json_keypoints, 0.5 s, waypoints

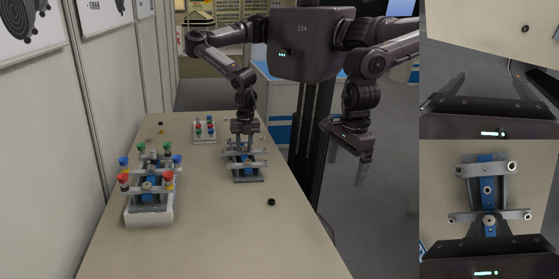R 358 -37 75, 1 0 -100, -77 63 0, 35. L 436 383 190, 0 0 -100, -52 -86 0, 110. Base. Camera 1149 624 609, -61 -66 -44, -73 68 -2
{"right": {"points": [357.2, -37.5, 195.2, 379.1, -54.7, 75.3, 336.7, -20.0, 75.1]}, "left": {"points": [435.7, 383.0, 310.1, 402.0, 327.3, 190.2, 469.4, 438.5, 190.1]}, "base": [0.0, 0.0, 0.000]}

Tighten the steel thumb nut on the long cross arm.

{"right": {"points": [357.5, -37.4, 194.9, 382.1, -25.1, 74.9, 332.7, -48.9, 74.9]}, "left": {"points": [435.9, 383.0, 310.1, 402.3, 327.4, 190.1, 469.7, 438.6, 190.2]}, "base": [0.0, 0.1, 0.000]}
